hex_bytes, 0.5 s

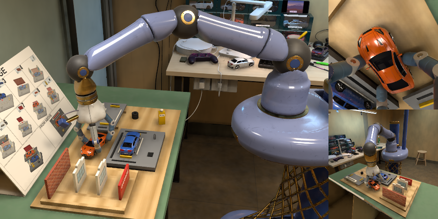R -204 649 959, 10 99 3, -18 -2 98, 58, tips 0 -36 146, 35 19 146, -32 16 146. Base. Camera 684, 0 49 87, 100 0 0

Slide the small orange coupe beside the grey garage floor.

8088BA7FC7BC831597B0F800800800800800800800800800800800800
